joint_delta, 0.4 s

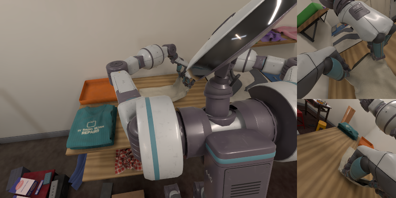R joints 100 52 -85 101 111 -59 -57, 661 -136 906, 0 4 -100, -10 99 4, 0, tips 17 51 153, 29 56 153, 4 63 154. L joints 106 19 -90 73 103 -55 -37, 800 -109 906, 0 5 -100, -10 99 5, 0, tips 20 -52 153, 31 -63 155, 5 -61 153. Torso joints 454. Base. Camera -178 213 1660, 71 -3 -71, -11 -99 -6

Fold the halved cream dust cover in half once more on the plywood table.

R519462454502427506563500t510538481i499480489m503488494 L446542536518519547436500t506462481i496528486m502510494 B500500500
